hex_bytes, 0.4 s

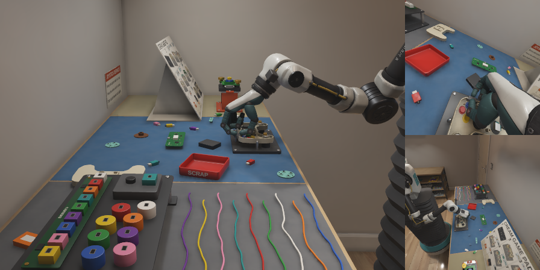R 99 341 1026, -4 98 -21, -98 0 18, 0, tips 17 35 106, 19 56 108, 7 44 70, -9 40 62, -21 40 56. Base. Camera 372, 0 31 95, 100 0 0

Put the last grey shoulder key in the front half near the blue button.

800800800800800800F577FE7CE801802836808800800800800800800800800800800800800
